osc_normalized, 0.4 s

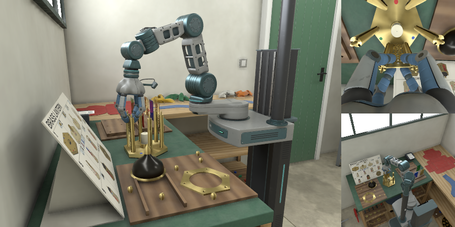R 577 74 150, 9 3 -100, 65 76 9, 22, tips 0 -20 157, 21 0 158, 0 20 157, -21 0 157. Base. Camera 693 1013 394, -28 -93 -24, -96 30 -1

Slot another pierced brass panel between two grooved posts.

[-0.044, -0.129, 0.297, -0.013, -0.005, 0.001, 0.68, 0.000, -0.011, 0.000, 0.013, 0.000, 0.001, 0.000, 0.011, -0.001, -0.010, 0.000, 0.001, 0.000, 0.000, 0.000]
